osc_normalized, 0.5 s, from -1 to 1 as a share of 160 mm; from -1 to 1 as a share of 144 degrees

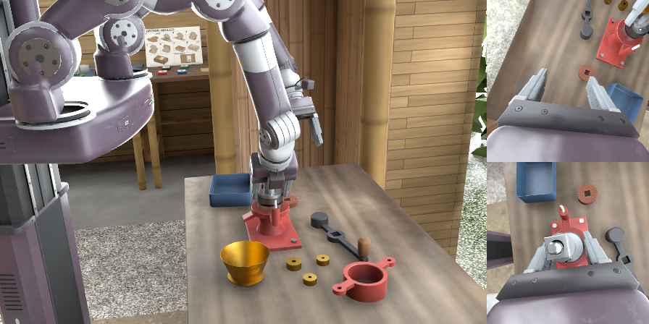R 411 55 106, -12 56 -82, 98 20 -1, 58. L 498 284 144, 23 -52 -82, -92 -39 -1, 76. Base. Camera 453 -956 552, -9 93 -35, 100 8 -5

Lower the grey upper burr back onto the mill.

[-0.004, -0.001, -0.021, 0.001, 0.000, 0.000, 0.01, 0.000, 0.000, 0.000, 0.000, 0.000, 0.000, -0.63, 0.000, 0.000, 0.000]
